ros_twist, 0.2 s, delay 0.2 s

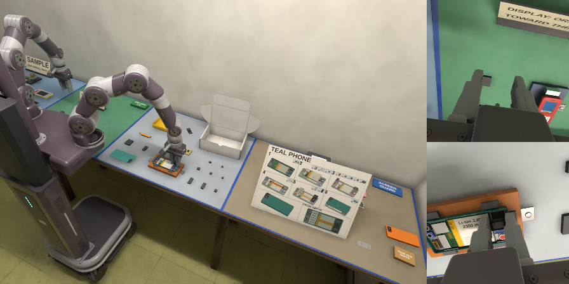R 241 -517 47, 0 0 -100, -1 -100 0, 20. L 398 313 135, 0 0 -100, 0 -100 0, 40. Base. Camera -546 -986 1008, 70 25 -67, 40 -91 8

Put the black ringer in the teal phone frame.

right_twist: {linear: {x: 0.002, y: -0.002, z: -0.014}, angular: {x: 0.00, y: 0.00, z: 0.00}}
right_gripper: {position: 0.018}
left_twist: {linear: {x: 0.000, y: 0.000, z: 0.000}, angular: {x: 0.00, y: 0.00, z: 0.00}}
left_gripper: {position: 0.040}
cmd_vel: {linear: {x: 0.000, y: 0.000}, angular: {z: 0.00}}
